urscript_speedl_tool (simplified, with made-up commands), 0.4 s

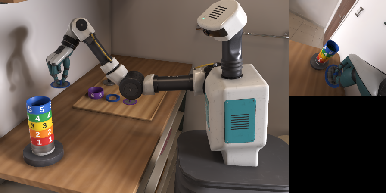R -318 483 1170, -2 100 -1, -68 -2 -73, 1, tips 15 35 124, 16 57 125, 7 45 63, -10 43 56, -22 42 51. Base. Camera 1543, 2 42 91, 100 -4 0

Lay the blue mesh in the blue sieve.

speedl(in_tool([0.114, 0.198, -0.047, 0.00, 0.00, 0.00]), a=5)
rq_move(254)
set_thumb([0.000, 0.000, 0.000])
set_index([0.000, 0.000, 0.000])
set_middle([0.000, 0.000, 0.000])
set_ring([0.000, 0.000, 0.000])
set_little([0.000, 0.000, 0.000])
set_base([0.000, 0.000, 0.000])
